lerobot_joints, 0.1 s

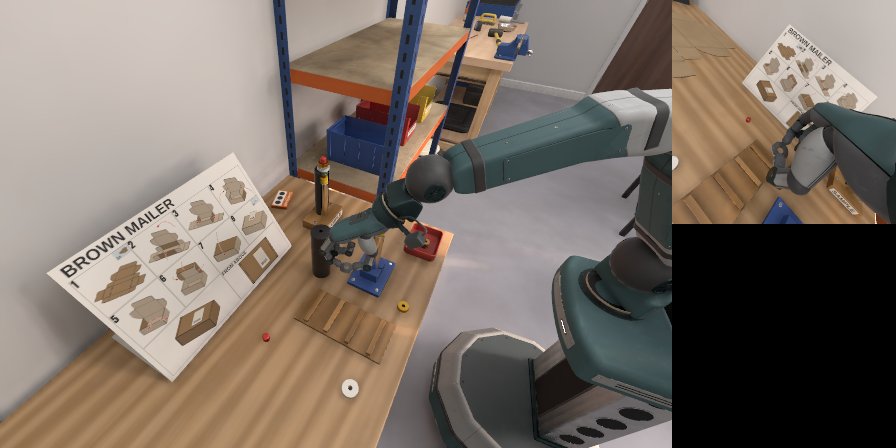R joints -21 21 93 28 16, 629 243 963, -2 17 -98, 99 14 0, 10, tips 18 29 107, 18 64 108, 6 44 67. Torso joints 486. Base. Camera 526 598 1440, 24 -68 -70, -93 -36 3
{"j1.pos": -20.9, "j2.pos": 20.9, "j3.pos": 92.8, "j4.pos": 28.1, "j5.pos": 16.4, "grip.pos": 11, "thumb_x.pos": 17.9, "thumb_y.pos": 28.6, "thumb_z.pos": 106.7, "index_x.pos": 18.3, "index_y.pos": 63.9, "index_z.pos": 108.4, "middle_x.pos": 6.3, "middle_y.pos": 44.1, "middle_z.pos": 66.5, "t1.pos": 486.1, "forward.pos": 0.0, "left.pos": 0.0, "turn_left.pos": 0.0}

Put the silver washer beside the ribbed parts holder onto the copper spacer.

{"j1.pos": -17.7, "j2.pos": 15.6, "j3.pos": 93.9, "j4.pos": 32.1, "j5.pos": 16.4, "grip.pos": 0, "thumb_x.pos": 17.5, "thumb_y.pos": 30.8, "thumb_z.pos": 105.1, "index_x.pos": 19.0, "index_y.pos": 58.9, "index_z.pos": 105.9, "middle_x.pos": 6.3, "middle_y.pos": 44.6, "middle_z.pos": 65.9, "t1.pos": 486.1, "forward.pos": 0.1, "left.pos": 0.0, "turn_left.pos": 0.0}
